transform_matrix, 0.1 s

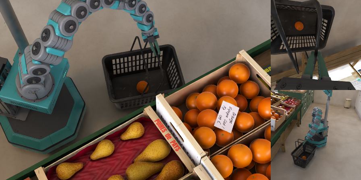R 566 366 403, 42 -25 -88, 85 44 28, 11. Camera 673 -607 2066, -9 40 -91, 97 26 2
matrix: -0.317 0.852 0.415 0.566 0.863 0.441 -0.245 0.366 -0.392 0.281 -0.876 0.403; gripper: 0.011

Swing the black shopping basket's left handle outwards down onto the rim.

matrix: -0.318 0.843 0.433 0.587 0.880 0.433 -0.196 0.374 -0.353 0.319 -0.880 0.396; gripper: 0.009
